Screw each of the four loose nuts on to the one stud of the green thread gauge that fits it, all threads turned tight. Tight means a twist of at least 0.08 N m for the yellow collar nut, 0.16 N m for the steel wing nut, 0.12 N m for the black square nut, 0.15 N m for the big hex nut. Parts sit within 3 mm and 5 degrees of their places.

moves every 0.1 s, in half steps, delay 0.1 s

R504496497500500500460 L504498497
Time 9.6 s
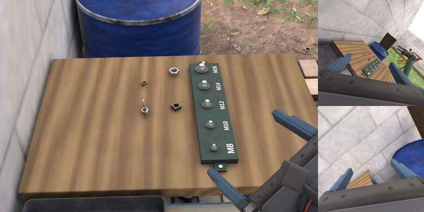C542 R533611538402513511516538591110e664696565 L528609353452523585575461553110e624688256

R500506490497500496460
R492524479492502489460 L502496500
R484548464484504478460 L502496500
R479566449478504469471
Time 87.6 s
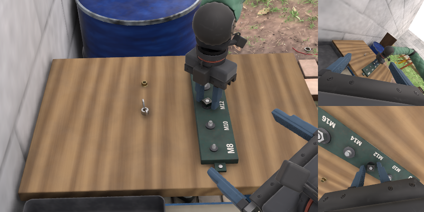C542 R526674445500600500588500452034e582593556 L528609353452523585575461553110e623688256

R502498500500388500500
R502496500500386502500
R502496500500388500500e490504492
R502496498502390500500
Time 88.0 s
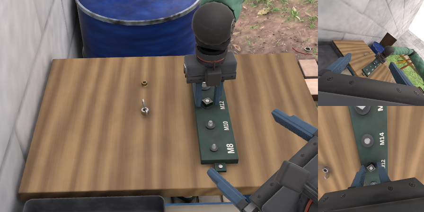C542 R526674445500600500595500532034e582594556 L528609353452523585575461553110e623688256

R502496498502386502500e488502490
R504496499500388500500
R504496499500388500500e493500493
R502498500500388500500
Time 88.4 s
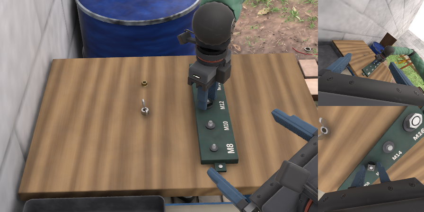C542 R526674445500600500540500592034e582594556 L528609353452523585575461553110e624688256

R502496498500388500500
R502498500500392500500e493504495
R502496498500408500500
R504496497500432500500
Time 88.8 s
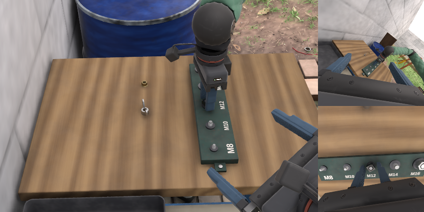C542 R526674445500600500459500591034e582595556 L528609353452523585575461553110e623688256

R504496497500464500500
R502496500500488500500
hold
R502498500500500500466
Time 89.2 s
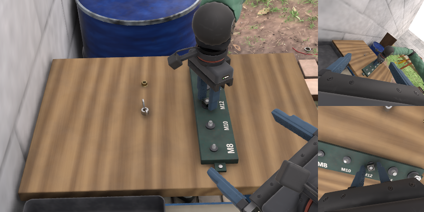C542 R526674445500600500449500586034e582595556 L528609353452523585575461553110e623688256

hold
hold
hold
hold
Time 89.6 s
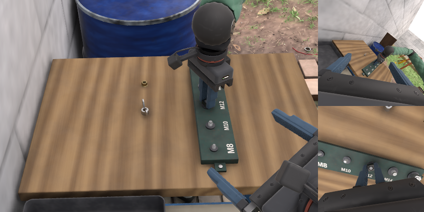C542 R526674445500600500449500586018e582595556 L528609353452523585575461553110e623688256

hold
R502496500500546500500e493494493
R502496500500590500500
R502496500500606502500e490498490
R502496500500608502500
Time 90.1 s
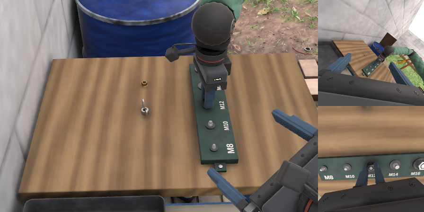C542 R526674445500600500499500600018e582595556 L528609353452523585575461553110e623688256

R504496499500610500500e490492488
R504496499500610500500
R504496497500608500500
R502496498500612500500e490500492
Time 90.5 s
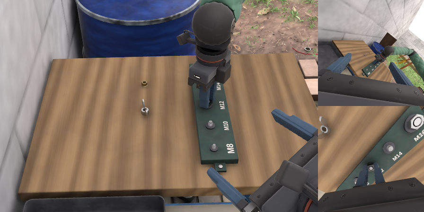C542 R526674445500600500579500561018e582594556 L528609353452523585575461553110e623688256

R502496498500608500500
R502496498500608500500e490494490
R502496498500610500500
R502496498500610500500e490496490
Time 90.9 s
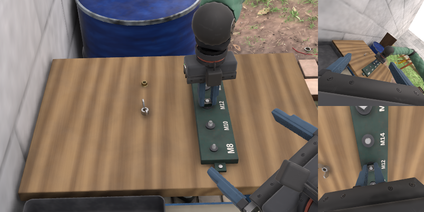C542 R526674445500600500599500485018e582593556 L528609353452523585575461553110e624688256

R502496498500610500500
R502496498500608500500e490492488
R502496498500608500500
R502496498500608500500
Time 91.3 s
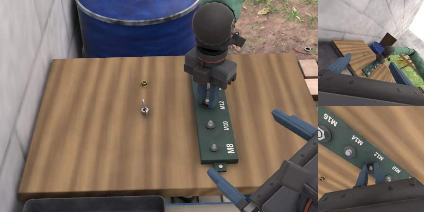C542 R526674445500600500557500418018e582592556 L528609353452523585575461553110e624688256

R502496498500610500500e490498490
R502496498500610500500
R502496498500610500500e490494490
R502496498500602500500
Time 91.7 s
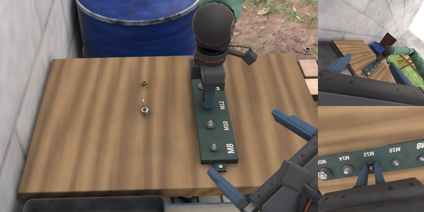C542 R526674445500600500480500402018e582591555 L528609353452523585575461553110e624688256

R502496498500580500500
R502496498500558500500e490498490
R502496500500554500500
R502496500500564500500
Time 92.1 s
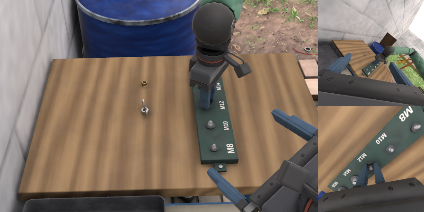C542 R526674445500600500441500419018e582591555 L528609353452523585575461553110e624688256

R502496500500560500500e490496488
R502496500500548500500
R502496498500536500500
R502496500500526500500
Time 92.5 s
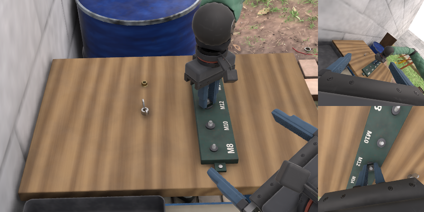C542 R526674445500600500416500446018e582591555 L528609353452523585575461553110e623688256

R502496500500514500500
hold
hold
R502496500500504500516
hold
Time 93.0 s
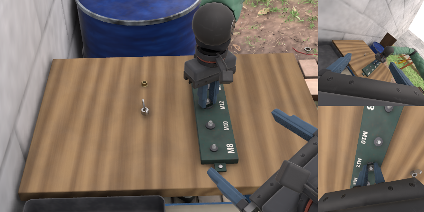C542 R526674445500600499413500450018e582591555 L528609353452523585575461553110e623688256

hold
hold
R502494498
R502476500500498502500
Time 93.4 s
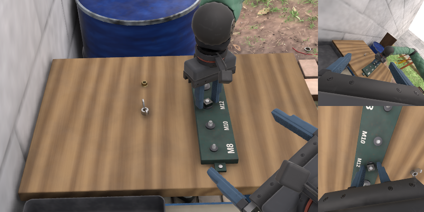C542 R526674445500600499413500451034e582591555 L528609353452523585575461553110e623688256

R500456500500492502500
R493452505501466506500e502486498
R483462509504438509497e502486500
R475470517506424513500e502498502
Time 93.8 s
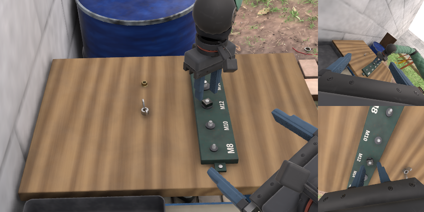C542 R524666446496600500427497431031e584588557 L528609353452523585575461553110e624688256

R469476520506422513500e505502505
R469482520509420515500e502504502
R473488517513420514500e500502502
R475494517515422514500e498504498
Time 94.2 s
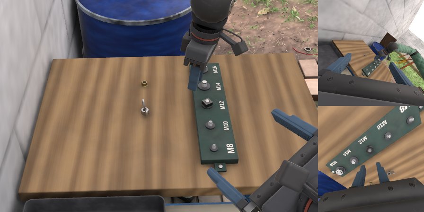C542 R517663451486599501478498403031e587589559 L528609353452523585575461553110e623688256

R473494519517420513500e503502504
R471496521517422513500e502504502
R467496522519424513500e500506502
R467498522522422512500e498506500
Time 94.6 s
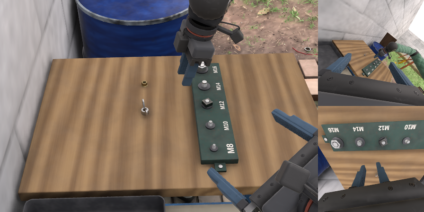C542 R510662455475597502535510407031e589590561 L528609353452523585575461553110e623688256

R467498520524422512500e498504500
R469500520525424514500e500502500
R469500522527426514500e500502500
R471500521531426513500e498502498
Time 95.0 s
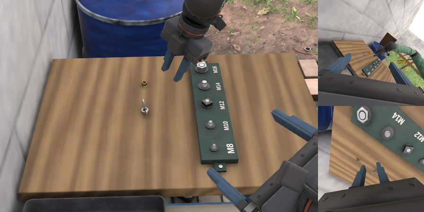C542 R502663461464593502581532451031e591591563 L528609353452523585575461553110e624688256

R471502519532424511500e495500497
R465506522536418506500e493500495
R464508525539414501500
R466512524538416497500e487518494
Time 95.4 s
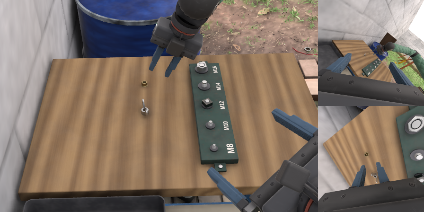C542 R494666466459591503590540516031e592591564 L528609353452523585575461553110e624688256

R471512521534426498500
R482508515522448498500
R491502508514466500500
R496500503508484501500
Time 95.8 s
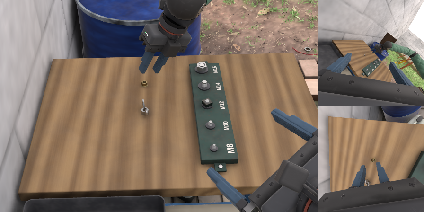C542 R490668469460592503580534550031e591594564 L528609353452523585575461553110e624688256

R500498500504492501500
hold
hold
hold
hold
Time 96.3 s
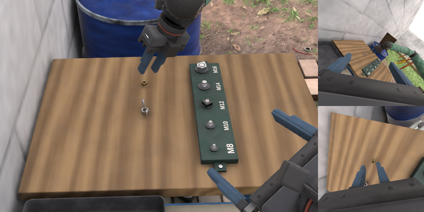C542 R490668469459591503578533553031e591594564 L528609353452523585575461553110e624688256

hold
R500504500500502486500
R496512501497504472500
R494518499495506458500
R494522501496506452500e442486447
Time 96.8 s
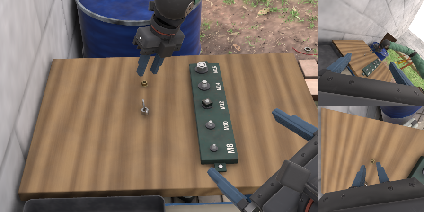C542 R489671469477597502584519551031e586593560 L528609353452523585575461553110e624688256

R496522499497506458500
R498520500497504472500
R500524502499502484500
R502524500
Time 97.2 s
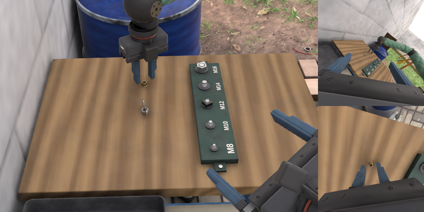C542 R488677470500600500588500548031e579592553 L528609353452523585575461553110e623688256

hold
R502500500
hold
hold
R504498497500500500469
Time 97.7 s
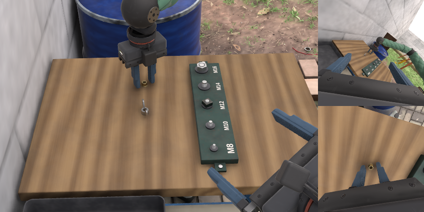C542 R487679470500600500588500548031e579593553 L528609353452523585575461553110e624688256

hold
R502496500
hold
hold
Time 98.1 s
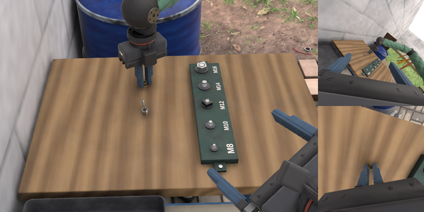C542 R487679470500600500588499548012e579593553 L528609353452523585575461553110e624688256

hold
R505476495500498500500
R508454490500490500500e494486491
R520438474500466500500e494478489
R532434454500442500500e489478484
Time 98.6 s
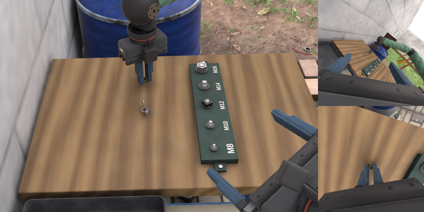C542 R488673469500600500585500553012e580590553 L528609353452523585575461553110e624688256

R543446433500426500500e482484479
R550470424500420500500e477492476
R556488417500416500500e472494470
R558494417500420500500e470494467
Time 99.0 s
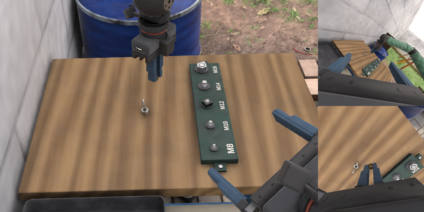C542 R498664454500600500543500590012e577587550 L528609353452523585575461553110e624688256

R560496414500422498500e464492460
R560496412500422498500e462494456
R558496415500422500500e461494454
R558498413498422500500e461494452
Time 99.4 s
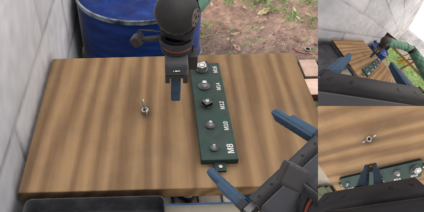C542 R510664436500600501486499599012e571585543 L528609353452523585575461553110e623688256

R558502413498422500500e458498446
R557506419500424500500e458502445
R552510428500432498500e460504446
R542514440500444498500e465506453
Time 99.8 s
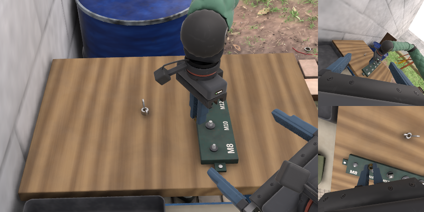C542 R522666418500600500434499575012e564584533 L528609353452523585575461553110e623688256

R528510461500462500500
R518506476500476500500
R510502488498488500500
R507500495498494500500
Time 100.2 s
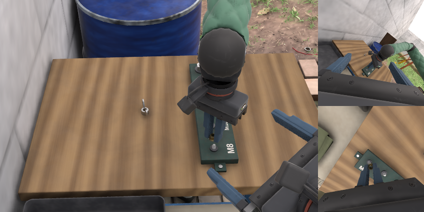C542 R527668410500600500417500555012e561584529 L528609353452523585575461553110e623688256

R504498497
hold
hold
hold
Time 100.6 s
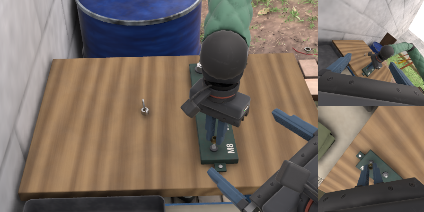C542 R527669410500600500416500555012e561585529 L528609353452523585575461553110e623688256

hold
R502498500
R502502500
R502506500
R502508500
R502510500
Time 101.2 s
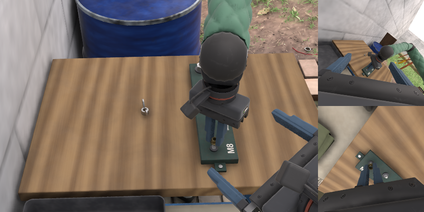C542 R527670410500600500416500555012e561586529 L528609353452523585575461553110e623688256

R502508500
R504508499
R504506497
R502504498
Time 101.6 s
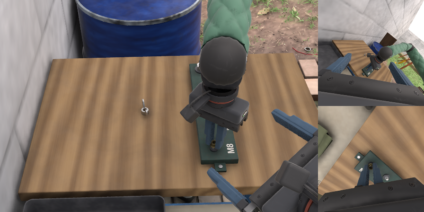C542 R527673410500600500416500555012e560587529 L528609353452523585575461553110e623688256

hold
hold
R502498500500546500500e494494487
R502496500500592500500
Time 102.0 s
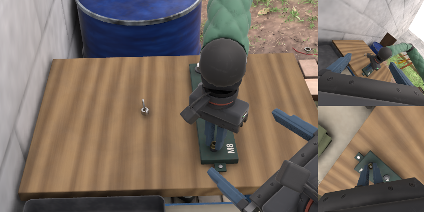C542 R527673410500600500424500565012e560586528 L528609353452523585575461553110e623688256

R502496500500610500500e494494487
R502496500502614500500
R502496498502614500500e493488485
R502496498500612502500
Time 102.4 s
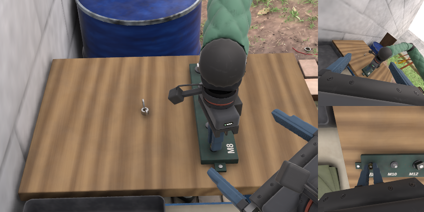C542 R527673410501600500507500600012e560584527 L528609353452523585575461553110e623688256

R502496498500612502500e493492485
R502496500500610500500
R502496500500612500500e493492483
R502496500500612500500
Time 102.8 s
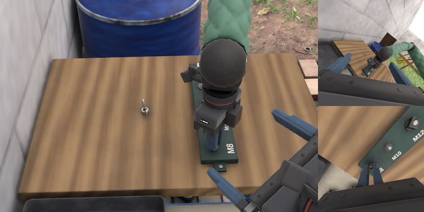C542 R527673410500600500571500571012e561581527 L528609353452523585575461553110e623688256

R502496498500614500500e493490483
R502496500500610500500
R502496500500612500500e495488485
R502496500500614500500
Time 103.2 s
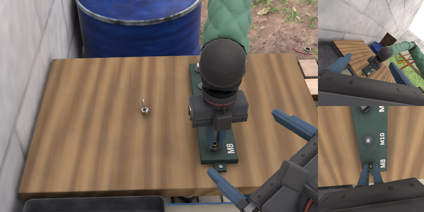C542 R527673410500600500600500495012e561578526 L528609353452523585575461553110e623688256

R502496500500614500500e495486483
R502496500500614500500
R502496500500612500500e492490479
R502496500500610500500
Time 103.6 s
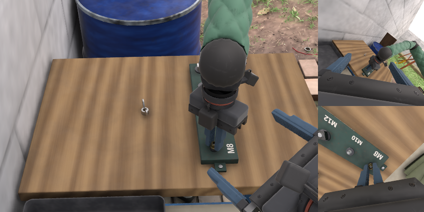C542 R527673410500600499564499423012e561575525 L528609353452523585575461553110e623688256

R502496500500614500500e495486481
R502496500500612500500
R502496500500610500500e495486481
R502496500500610500500
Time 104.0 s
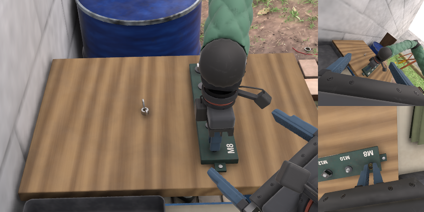C542 R527673410500600500485500401012e562571523 L528609353452523585575461553110e623688256

R502496500500610500500e494484479
R502496500500610500500
R502496500500594500500e491516495
R502496500500570500511e490528502
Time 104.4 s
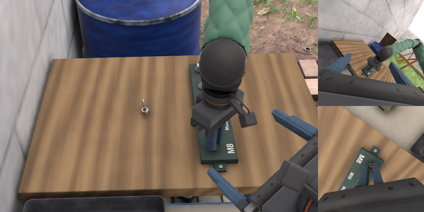C542 R527673410500600500417500444012e562569522 L528609353452523585575461553110e623688256

R502496500500540500500
hold
R502496498500502500500
R502498498500494500500
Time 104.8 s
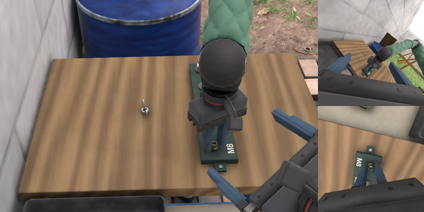C542 R527673410500600500411500455023e562570522 L528609353452523585575461553110e623688256

R504498499500454500500
R504498499500412502500e490524500
R502498500500394500500
R502496500500388500500e492520499
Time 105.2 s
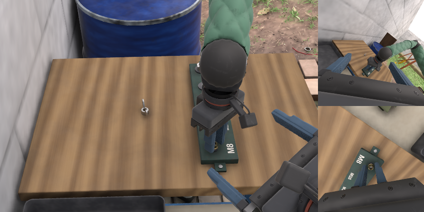C542 R527673410500600500447500415023e561574524 L528609353452523585575461553110e623688256

R502498502500390500500
R502496500500386500500e491520497
R502496500500386500500
R502496498500388500500e491516497
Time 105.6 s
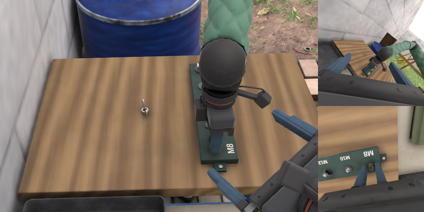C542 R527673410500600500526500403023e561577525 L528609353452523585575461553110e623688256

R504498499500386500500
R504498499500388500500e491518494
R502498500500388500500
R502496498500390502500e491516494
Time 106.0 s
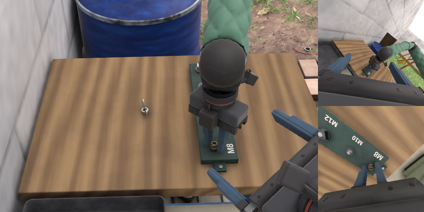C542 R527673410501600500590499455023e561580526 L528609353452523585575461553110e623688256

R502498500500390502500
R502496500500388500500e490518492
R502496500500390500500
R502496500500388500500e493512493
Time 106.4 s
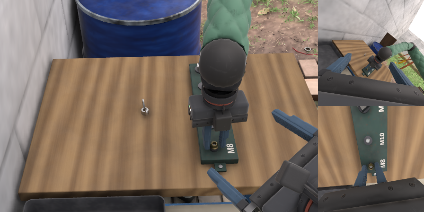C542 R527673410500600500593500536023e560583527 L528609353452523585575461553110e623688256

R502498500500390500500
R502496498500388500500e490514492
R502498500500386500500
R502498500500388502500e493512495
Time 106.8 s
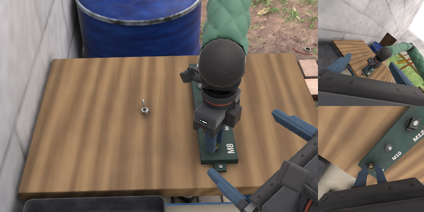C542 R527673410501600500537500593023e560585528 L528609353452523585575461553110e623688256

R504498499500386502500
R504496497500390500500e493512493
R502498500500388500500
R502496500500392500500e493514495
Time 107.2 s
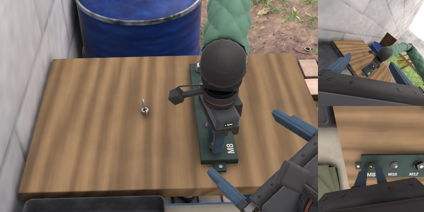C542 R527673410500600500456500590023e560588528 L528609353452523585575461553110e623688256

R502496500500408500500
R502496500500426500500e492510491
R502498500500458500500
hold
